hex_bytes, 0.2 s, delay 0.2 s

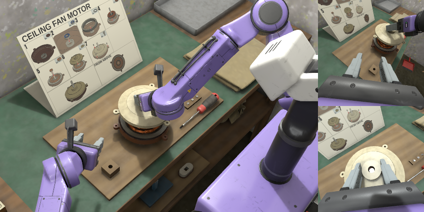R 30 941 848, -27 68 68, 93 0 37, 48. L -117 898 639, 19 55 81, 98 -1 -22, 46. Base. Camera 1924, 6 75 65, 100 -8 0

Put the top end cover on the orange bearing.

80080080080080080099D800800800800800800830800800800
